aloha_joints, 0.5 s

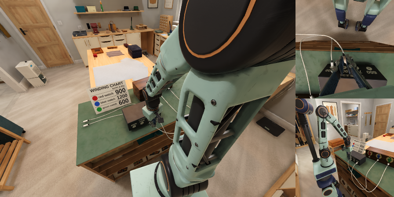R joints 4 3 6 143 -9 32 -16, 317 -13 1000, 4 -8 -100, -43 90 -9, 11. Torso joints 418. Camera -1 113 1558, 69 -19 -70, -27 -96 0
[0.068, 0.052, 0.104, 2.502, -0.163, 0.556, -0.273, 0.08, 0.418]

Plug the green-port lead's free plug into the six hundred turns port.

[-0.262, 0.189, 0.227, 2.447, -0.432, 0.553, 0.636, 0.00, 0.418]
